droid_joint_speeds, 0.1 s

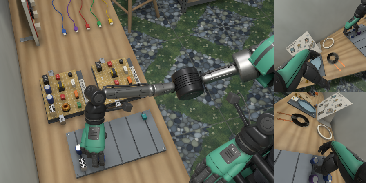R joints 78 19 -7 44 48 -92 -60, 696 -273 72, -1 0 -100, 55 84 -1, 46, tips 15 16 125, 24 77 125, 6 77 125, -10 40 66, -21 39 59. L joints 123 28 -78 107 77 -98 76, 491 9 278, 0 0 -100, -100 0 0, 96, tips 15 12 123, 21 -106 124, 4 -106 125, -13 -107 122, -28 -104 102. Torso joints 170. Base. Camera 832 210 1104, -29 -51 -81, -87 49 1

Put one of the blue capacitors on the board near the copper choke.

[0.00, 0.00, 0.00, 0.00, 0.00, 0.00, 0.00, 0.52, 0.000, 0.000, 0.000, 0.000, 0.000, 0.000, 0.000, 0.000, 0.000, 0.000, 0.000, 0.000, 0.000, 0.000, 0.000, 0.00, 0.00, 0.00, 0.00, 0.00, 0.00, 0.00, 0.00, 0.000, 0.000, 0.000, 0.000, 0.000, 0.000, 0.000, 0.000, 0.000, 0.000, 0.000, 0.000, 0.000, 0.000, 0.000, 0.000, 0.000, 0.000, 0.00]
